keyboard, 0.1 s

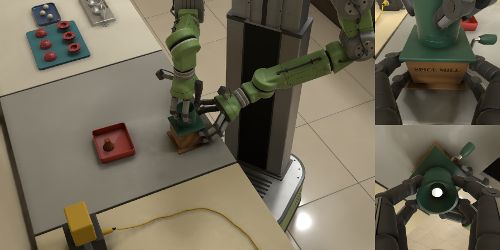R -43 1064 1099, 0 100 1, 39 -1 92, 38, tips 20 -27 146, 18 27 146, -18 25 146, -18 -26 146. L -15 1139 1113, -86 34 -38, -41 1 91, 77, tips 18 46 146, 18 -47 146, -18 -47 146, -18 46 146. Base. Camera 2002, -3 71 70, 100 4 0

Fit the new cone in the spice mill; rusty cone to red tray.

R> e12 x14 L> x15
